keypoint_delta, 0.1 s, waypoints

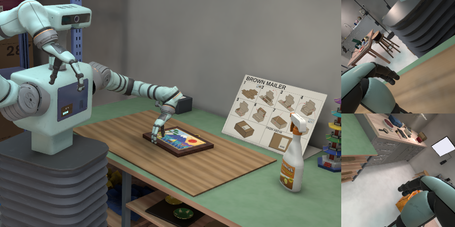R -267 339 1215, 0 100 0, 90 0 -44, 81, tips 13 -10 103, 18 89 104, 3 90 105. L -18 767 1925, 0 100 0, 44 0 90, 75, tips 13 4 104, 18 -83 105, 3 -83 105. Base. Camera 874, 2 32 95, 100 -5 0

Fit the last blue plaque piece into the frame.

done
